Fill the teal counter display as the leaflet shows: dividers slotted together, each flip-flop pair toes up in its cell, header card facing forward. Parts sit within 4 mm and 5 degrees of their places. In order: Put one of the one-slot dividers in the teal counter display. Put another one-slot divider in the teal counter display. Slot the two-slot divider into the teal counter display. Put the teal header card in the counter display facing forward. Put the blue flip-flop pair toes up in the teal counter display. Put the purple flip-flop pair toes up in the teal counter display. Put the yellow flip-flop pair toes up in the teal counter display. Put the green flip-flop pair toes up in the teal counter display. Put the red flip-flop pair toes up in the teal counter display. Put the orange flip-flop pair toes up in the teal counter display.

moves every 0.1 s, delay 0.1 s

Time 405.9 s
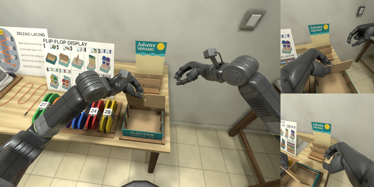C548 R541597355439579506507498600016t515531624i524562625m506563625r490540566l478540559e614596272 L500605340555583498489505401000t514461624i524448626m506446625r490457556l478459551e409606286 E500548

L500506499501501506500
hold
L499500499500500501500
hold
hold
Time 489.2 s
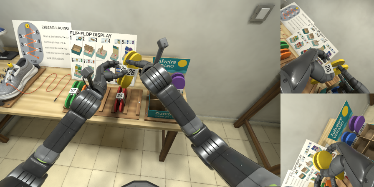C548 R496585369431520570568552552064t515508624i523587626m506587625r490543556l478542551e559615288 L476588361576517563564499423047t515484624i524422625m506422625r490459564l479462558e407620263 E500548

R512500485503513491500 L458511501490489505500r500501501
R514501483504515490500 L460514509489487506500l500499501
R515500483504515490500 L461515511488486507500e492493506
R515500482504516490500 L462515511488486507500e492492508
R514500482504516489500 L462515511489486507500e493492509
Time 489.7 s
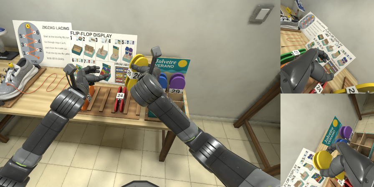C548 R503586362452525584585537537064t515508624i523586626m506587625r490543556l478542551e557616287 L454595363559536572579494438047t515484624i524422625m506422625r490460566l479461559e400616263 E500548

R514501482504516489500 L462515510489486507500e496493509
R514501483505516489500 L462514510488486507500e497493510
R515501484505516490500e490505492 L462514511488486506500e498492511
R515502484504516490500e486509487 L462515512489486506500
R515503484504516490500e485511485 L462516511489486507500
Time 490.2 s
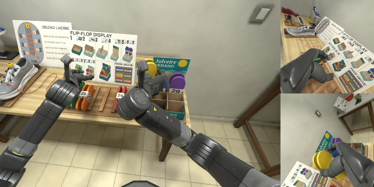C548 R511587354482524595597518514064t515508624i523586626m506587625r490543556l478542551e553618284 L434604369537556575591493460047t515484624i524422625m506422625r490460566l479461559e399612267 E500548

R515503486504516489500e489509487 L462515511488486507500
R518506493504514490500e493509487 L462516511488486507500
R520509502503512491500e497509487 L463519511489487506500
R518511510503508495500e501506491 L471528509491489505500
R513508513e500504493 L480534506494492504500
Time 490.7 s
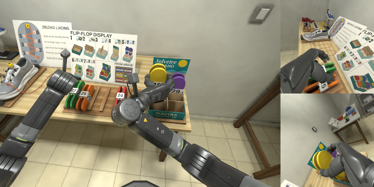C548 R520590351509519598600500491064t515508624i523586626m506587625r490543556l478542551e550622278 L413614375513572568599498483047t515484624i524422625m506422625r490460566l479461559e400609273 E500548

R508505510501501500500e499503495 L490532503
R504502504 L497524500499498501500
R502499499500500500500 L500512498
L502505498
R502499499
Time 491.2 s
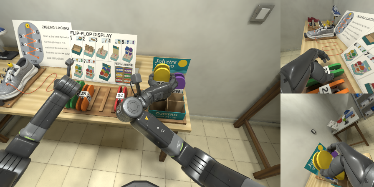C548 R523592355511518598599500489064t515508624i523586626m506587625r490543556l478542551e550623277 L409627376507575565599500489047t515484624i524422625m506422625r490460566l479461559e401611272 E500548

hold
hold
hold
R500507498499500499500 L502504499
R499516498498501498500 L503509498
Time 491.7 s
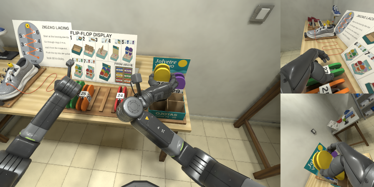C548 R523593355511519598599500489064t515508624i523586626m506587625r490543556l478542551e550623276 L409628376507575565599500489047t515484624i524422625m506422625r490460566l479461559e401612272 E500548

R500525498 L503512498
R500529498500500499500 L502510499t500497500i500503500m500503500
R501533498 L501510499t500491500i500508500m500508500
R501533499 L501509499t500488500i500512500m500512500
R502529499 L501505499t500498500i500502500m500502500
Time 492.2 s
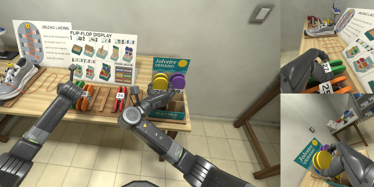C548 R522608355512519597599497489064t515508624i523586626m506587625r490543556l478542551e552627270 L410633376507575565599500489035t515478625i524428626m506428626r490460566l479461559e403613270 E500548

R501523499 Lt500495499i499501500m500501499r500500499
R501517499 Lt500489497i499503499m500503498r500500497l500500497
R501512499 Lt500485496i499507498m500507497l501500497
R501507499 Lr500500497
R501504499 Lt500485497i499509498m499509498r500500497l501499498
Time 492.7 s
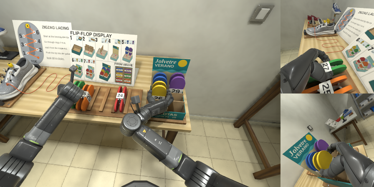C548 R523617355512520597599497489064t515508624i523586626m506587625r490543556l478542551e552628267 L410634376507575565599500489034t516477624i524429625m507429625r490460563l479461557e403614270 E500548

Ll500500498
R501500499 Li499508499r500500497l500500498
Lm500508498r500499497l500500498
hold
Lr500499498l500499498
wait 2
R501500500 Lr500499499l500499499
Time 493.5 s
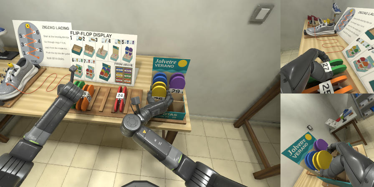C548 R523618355512520597599497489064t515508624i524586626m507587625r490543556l478542551e552628267 L410634376507575565599500489033t516477624i523429625m506429625r490458556l478458551e403614270 E500548

hold
hold
Lr499499499
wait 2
Rt500508500i500496500m500495500
Rt499500500i500499500m500499500
Rt500499500i500501500m500501500
Rt500499500i500502500m500502500
Rt500499500i500503500m500503500
Rt500498500
hold
Rt500498500r500499502l500499503
Rr500498506
Rr500499504l501497504
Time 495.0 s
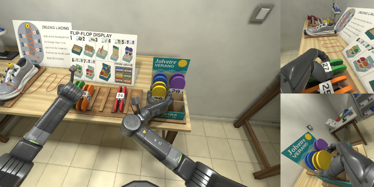C548 R523618355512520597599497489071t515504624i524590626m507591625r490542557l478541553e552628267 L410634376507575565599500489033t516477624i523429625m506429625r490458556l478458551e403614270 E500548

Rl501499504
Rr500498504l501499504
hold
L501498499
Rr500500502l500500502 L501489499t499485496i500508498
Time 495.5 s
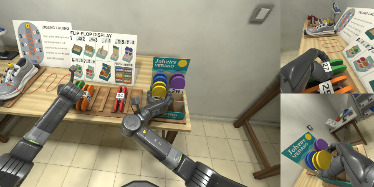C548 R523618355512520597599497489072t515504624i524590626m507591625r490539564l479539558e552628267 L410634376507575565599500489033t516477624i523429625m506429625r490458556l478458551e403614270 E500548

Rl500500501 L501478499
Rr500501501 L501463500e494489510
R502499498r500501501 L501454499501501500500e492486511
R501498491 L501449498505504498500e487487504
R499495482 L504454495509508495500t502484497i499506499
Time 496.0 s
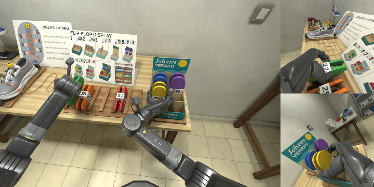C548 R523618354512520597599498489072t515504624i524590626m507591625r490540566l479539559e553628266 L410620376508575566599500488033t513477624i524430625m506429625r490458556l478458551e400609273 E500548

R497486474e494507482 L514464493512511493500
R497475472t500497500i500503500m499503500e491507481 L526474492513511493500
R497461480499497502500t500493500i500507500m499506500e492502494 L536481493514511492500
R497453492499494504500e497495512 L542485493514511492500t503485496i499507498
R495457503498489507500m500503500e499493517 L545488494514512493500
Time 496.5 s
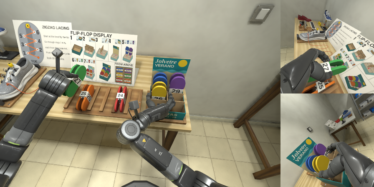C548 R521606344509521597600499491081t515499625i524595626m506595625r490540566l479539559e551630263 L421605374529558577595492470033t514477624i524429625m506429625r490458556l478458551e398611268 E500548

R493469509497486510500e500494515 L546489494514512493500
R492478512496484511500e504494514 L545490494513511492500
R491482513496484511500e504494513 L544489493513511492500
R492484513496484511500e503496510 L545489493514512493500
R492485513497484512500e502497508 L545489494514512493500
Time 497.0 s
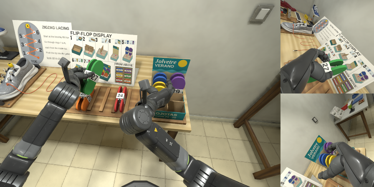C548 R515594349481526595597516515085t515496624i524597626m506596625r490540566l479539559e551627269 L444599371550534579586490450033t515477624i524429625m506429625r490458556l478458551e403618262 E500548

R491484513497483512500 L546489494514511492500
R491485513496483511500 L545489494514511492500
R492485513496483511500 L546490494514511492500e520513494
R492485513496484511500e508492515 L544489494513511493500e520511496
R492485513497484511500e516489520 L543489494513511493500e523511497
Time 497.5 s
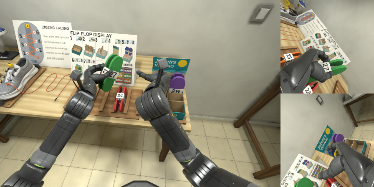C548 R509586356450525583584537540085t515497624i524597626m506596625r490540566l479539559e552624275 L467593368568508573574494432033t515477624i524429625m506429625r490458556l478458551e413625260 E500548

R493486513497485510500e520487522 L540490495512510494500
R495490510497489508500e517489517 L532493497509508495500
R496492506498492506500e514491512 L522494497506506496500
R497496502499495503500e511494508 L511496498504503498500
R499498500e510496505 L505498498
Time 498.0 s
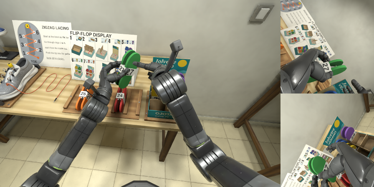C548 R505581360431520570568549554085t515497624i524597626m506596625r490540566l479539559e559619282 L483589366577491563563499422033t515477624i524429625m506429625r490458556l478458551e422628259 E500548

Re506497503
R501498499500500500500
hold
Lt503484497
R500499499
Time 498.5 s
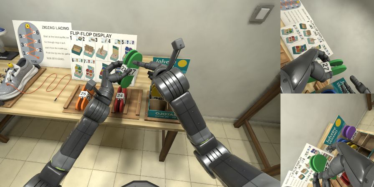C548 R505581360430520569568550554085t515497624i524597626m506596625r490540566l479539559e561619283 L484589366577490562563500422033t515477624i524429625m506429625r490458556l478458551e423628259 E500548

hold
hold
R500499499
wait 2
R494502506499500501500e503495506
R488504513499499502500e505491511
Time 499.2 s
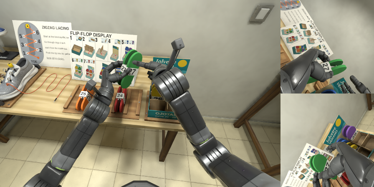C548 R505581360430520569568550554085t515497624i524597626m506596625r490540566l479539559e561618284 L484589366577490562563500422033t516477624i524429625m506429625r490458556l478458551e423628259 E500548

R484506518499499502500e500491512
R484506517t500503500i500498500m500497500e493494509
R485504514t500508500i500493500m500492500
R488502511t500512500i500489500m500488500
R493501506t499511500i500489500m500489500
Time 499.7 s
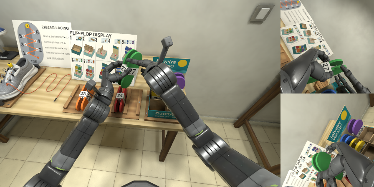C548 R497583369429519568566552554075t516502625i524592626m506591625r490540566l479539559e559615288 L484588365577490562563500422033t516477624i524429625m506429625r490458556l478458551e423628259 E500548

Rt500504500i500496500m500495500
Rt499500500i500501500m500499500 Lt501485497
Rt500506500i499499500m500497500r500500499
Rt500513500i499495500m500494499r500500497l500500498
Rt501517500i499492500m500491499l501500497
Rr500500497
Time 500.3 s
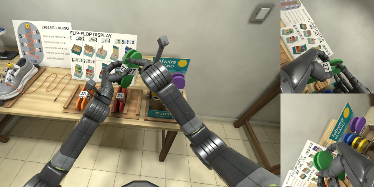C548 R496584370429519568566552554065t515507625i524586626m506587625r490540564l479539558e558615288 L483588366577490563563500422033t516477624i524429625m506429625r490458556l478458551e423628259 E500548

Rt500516499m500490499r500500497l501501497 Lt500492498i500504499m500504499
Rr500500497 Lt499500500i500501500m500501500
Rr500500497l500500498 Lt500501500i500499500m500499500
Ri499492500r500500497l500500498 Lt500502500i500498500m500498500
Lt500502500i500498500m500498500
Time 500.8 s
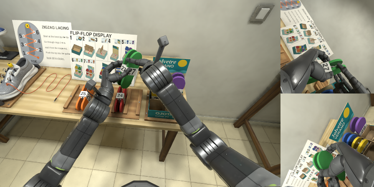C548 R496584370429519568566552554064t515507625i524586626m506587625r491540560l479539554e558615288 L483588365577490563563500422037t516479625i524427625m506428625r490458556l478458551e423628259 E500548

Rr500501497l500501498 Lt500503500i500497500m500497500
Lt500505500i500495500m500496500r500500503l500501501
Li500496500m500496500r500501504l501503503
Rt502516499r499501499l500501499 Li500498500r501503504l501502505
Lr500501505l500500504
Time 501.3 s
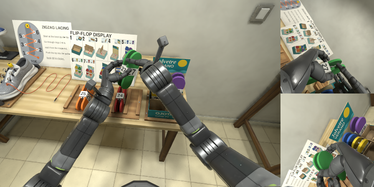C548 R495584370429519568566552554064t514507625i524585626m506587625r491541557l479540552e558615288 L484588365577490562563500422047t515484625i524422625m506423625r490458559l478461553e423628259 E500548

L496500495r500501505l500500503
Rr500502499 L487501488
R503498493500502499500 L480504483498498501500l500500502
R506497483501505498500 L478507482494495503500r500500502l501500502
R511496470503509495500 L483510487490491506500
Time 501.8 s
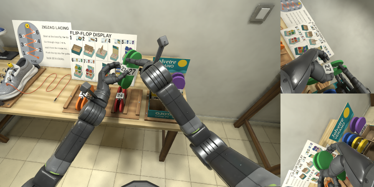C548 R496584369431520569568551553064t515507625i524585626m506587625r490543556l478541551e558615287 L478590361576492564564499423048t516485625i524422625m506422625r490460565l478461558e417628253 E500548

R517495459504513493500e501508490 L491511494487489508500
R521495453505515491500e502507491 L498512500486488508500
R524495452505517490500e502505492 L502512504486488508500e517501517
R527497458505517489500 L503513505485488508500e521501519
R530498467504517489500e500507490 L502511506485488508500e525500521
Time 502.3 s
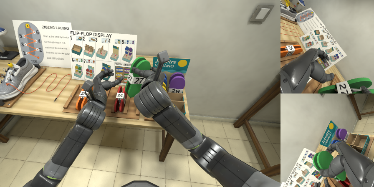C548 R506582349452522585585537538064t515507625i524585626m506587625r490543556l478541551e559619283 L474597361562517576578492438048t516485625i524422625m506422625r490460566l479461559e422629258 E500548

R533501478504517489500e498512483 L502512505485488508500e527500521
R536503486504517489500e497515477 L503512505486488508500e519494526
R539504491504518488500e500515476 L503512506486488508500e510488533
R541504494503518488500e502514475 L503511506486488508500e507484536
R540504497503517488500e503513474 L502512506485487508500e514487531
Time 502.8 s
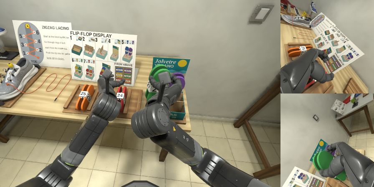C548 R524583340483523596598517513064t515507625i523585626m506587625r490543556l478541551e559625273 L474605364542544580590491458048t516485625i524422625m506422625r490460566l479461559e430625271 E500548

R541505498504517488500e505512475 L502513506485487508500t499500500
R537508507504515490500t503516499 L502515507485488508500
R529513523503511493500 L503517506486488508500
R519513532501506496500 L502523506486489508500
R510511529500503498500 L501531506488490507500
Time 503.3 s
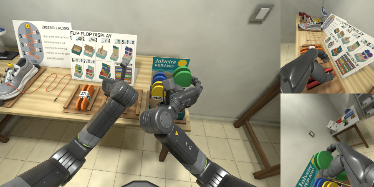C548 R543588346509518598600501490064t516507625i523585626m506587625r490543556l478541551e563628268 L474614367517567572598496480048t515485625i524422625m506422625r490460566l479461559e442620281 E500548

R503506519 L500532505491493505500
R500502509 L500528501
R499499502t500516499i500493499m500491499 L500518498499499500500e499502496
L499510498
hold
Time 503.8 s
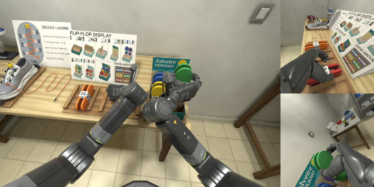C548 R544590353511519598599500489064t516507625i524585626m506587625r490543556l478541551e563627269 L474627368508575566599500489048t515485625i524422625m506422625r490460566l479461559e445621280 E500548

hold
L500499499
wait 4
L499499499
hold
hold
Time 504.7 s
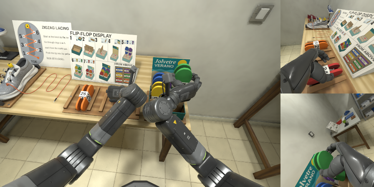C548 R544591353511519598599500489064t516507625i524585625m506587625r490543556l478541551e563627269 L473628368508575566599500488048t515485625i524422625m506422625r490460566l479461559e445621280 E500548

hold
R499508499499500499500t499516499 L501504499
R499517498498500498500e506503493 L501510498
R499527498e508504489 L501513497
R500530498e508505487 L500512498t500497500i500502500m500503500
R500533499 L500510499t500491500i500508500m500508500
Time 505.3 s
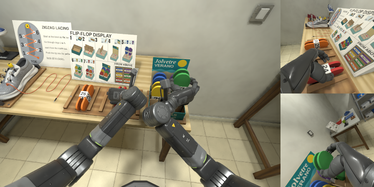C548 R544600352511520597599498489064t514507624i524585625m506587625r490543556l478541551e565628265 L474633367508575566599500488047t515484625i524422625m506423625r490460566l479461559e445622278 E500548

R500532499 L500509499t500488500i500512500m500512500
R500528499t502517499 L500505499501500500500t500492500i500508500m500508500
R500523499 Lt500497499i500499500m500501499r500500499
R500517499 Lt500490497i499501499m500502498r500500497l500500498
R500512500 Lt501485496i499505498m499505497
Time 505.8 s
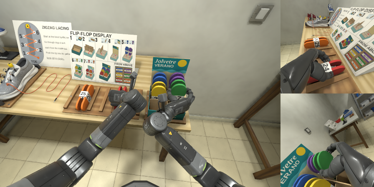C548 R544613353511520597599498489064t515507624i524585625m506587625r490543556l478541551e567631259 L474635368508574567599500488035t516478624i524428625m507428625r490460565l479461559e445623278 E500548

R500507500 Lt500486497r500500497l501500497
R499504500 Lt500485497i499508499m499509498r500500497
R499502499 Lr500500497l501499498
Lr500500497l500500498
Lm500508498r500500497l500500498
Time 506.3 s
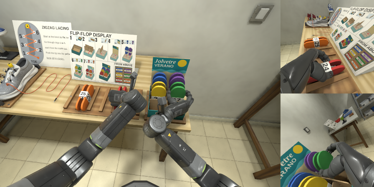C548 R544616353511520597599498489064t516507625i524585625m506587625r490543556l478541551e567631258 L474635368508574567599500488033t516477624i524429625m506429625r490460560l479460555e445623278 E500548

hold
Lr500499497l500499498
R499499500
R499498500e502498503
R499497501499500501500 Lt499485497r500499499l500499499
hold
R499498500500500501500
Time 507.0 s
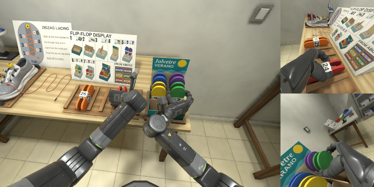C548 R544616353511521597599498489064t515507625i524585625m506587625r490543556l478541551e567630259 L474635368508574567599500488033t515477624i524429625m506429625r490459557l478459552e445623277 E500548

R500499500 Lr499499499l500499499
R500500500
R500501500
hold
hold
hold
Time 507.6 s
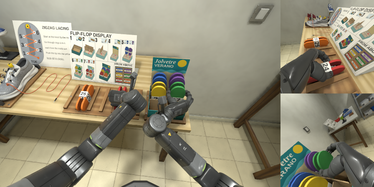C548 R544616353511521597599499489065t516506625i524585625m506587625r490543556l478541551e567630259 L474635368508574567599500488033t515477624i524429625m506429625r490458556l478458551e445623278 E500548

Rt500508500i500497500m500495499
R500500500t499500500i499500500m500499500
Rt500499500i500501500m500501500
Rt500499500i500502500m500502500
Rt500499500i500502500m500503500
Rt500498500i500503500m500503500
Rt500497500
Rt500498500
Ri500502500r500499502l500499502
Rt499500500r500496503l501497503
Rr500499505l500498505
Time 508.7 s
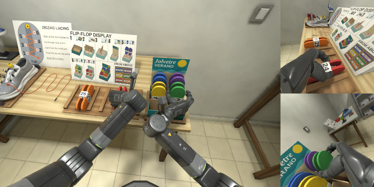C548 R544616353511521597599499489073t516502625i524590625m506591625r490542557l478541552e567630259 L474635368508574567599500488033t515477624i524429625m506429625r490458556l478458551e445623278 E500548

Rt499501500r500499503l500499503 Lt498485496r500499500
Ri499500500r500501505l500500502
Rl501500502 L499499500
L499491499
Rr500500502l501500502 L499480499
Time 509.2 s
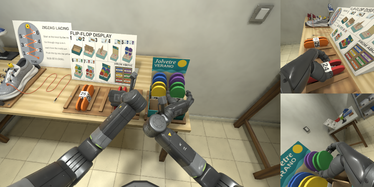C548 R544616353511521597599499489073t515503624i523591625m506591625r490541564l479539557e567631259 L474635368508574567599500489033t514477624i524429625m506429625r490457556l478458551e445623278 E500548

R500499499l500500502 L500465500
R500499497 L500456500501501500500e501490516
R499497490r500499501 L500452498505504498500e494492512
R498494482 L498456496509508495500t502485497e486497504
R497486475 L499466496512510493500
